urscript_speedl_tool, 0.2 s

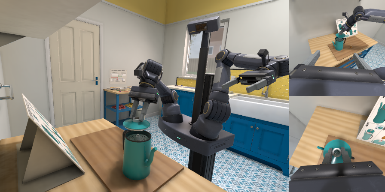R -20 178 514, -25 83 -50, -90 0 44, 29. L 365 50 555, -88 43 -19, -19 5 98, 110. Base. Camera 409, 1 18 98, 100 -5 0

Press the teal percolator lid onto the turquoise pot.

speedl(in_tool([-0.010, -0.033, 0.040, 0.01, 0.01, -0.03]), a=5) # right
rq_move(255) # right
speedl(in_tool([-0.001, -0.002, 0.000, 0.00, 0.00, 0.00]), a=5) # left
rq_move(0) # left
set_base([0.000, 0.000, 0.00])
